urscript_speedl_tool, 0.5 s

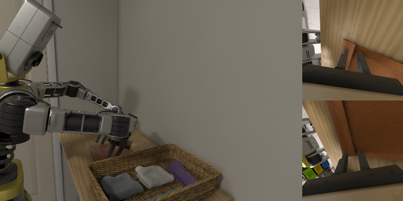R -176 493 911, -41 88 -23, 77 47 43, 28. L -282 493 1109, -42 88 -23, 77 48 43, 27. Base. Camera 532, 1 21 98, 100 -4 0

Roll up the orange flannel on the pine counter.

speedl(in_tool([0.007, -0.025, -0.025, -0.46, -0.02, 0.00]), a=5) # right
rq_move(186) # right
speedl(in_tool([-0.006, -0.023, -0.023, -0.45, 0.00, 0.00]), a=5) # left
rq_move(185) # left
set_base([0.000, 0.000, 0.000])
